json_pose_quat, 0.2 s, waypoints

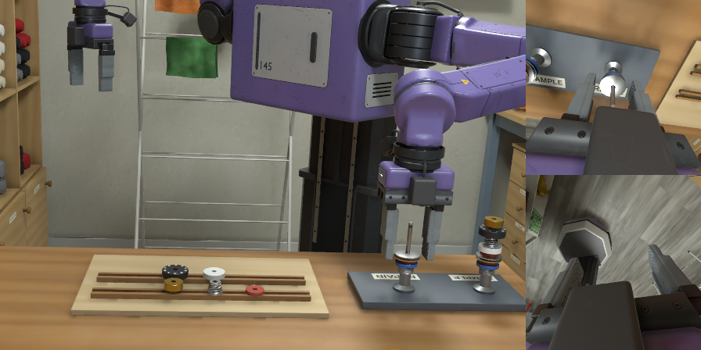R 362 -340 219, 0 0 -100, 0 -100 0, 94. L 365 442 76, 0 0 -100, 73 -68 0, 48. Base. Camera 1221 926 420, -72 -65 -25, -68 73 5
{"right": {"position": [0.362, -0.340, 0.219], "rotation": [0.000, 1.000, 0.000, 0.000], "gripper": 0.094}, "left": {"position": [0.365, 0.442, 0.076], "rotation": [0.000, 0.917, 0.398, 0.000], "gripper": 0.048}, "base": [0.000, 0.000, 0.000]}

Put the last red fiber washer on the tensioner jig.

{"left": {"position": [0.365, 0.443, 0.105]}}
